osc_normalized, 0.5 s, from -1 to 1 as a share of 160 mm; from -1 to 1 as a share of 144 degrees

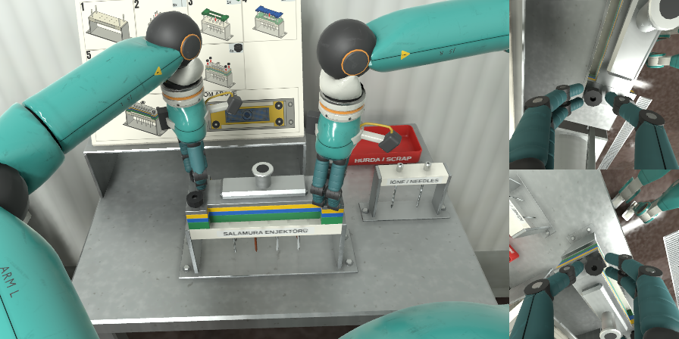R 419 -108 188, -1 1 -100, -71 70 1, 31, tips 0 -24 145, 12 23 147, -12 24 147. L 544 75 189, 0 0 -100, -99 11 0, 31, tips 0 25 145, 12 -23 146, -12 -23 147. Base. Camera -24 165 692, 71 -24 -66, -36 -93 -5

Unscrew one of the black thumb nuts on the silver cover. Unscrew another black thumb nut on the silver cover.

[0.000, -0.003, 0.003, -0.001, 0.000, -0.228, 0.94, 0.000, 0.036, 0.002, 0.000, -0.041, 0.000, 0.000, -0.057, 0.000, 0.001, 0.007, -0.001, 0.003, 0.001, -0.230, 0.75, 0.000, -0.022, 0.000, 0.000, 0.046, 0.000, 0.000, 0.033, 0.001, 0.000, 0.000, 0.000]
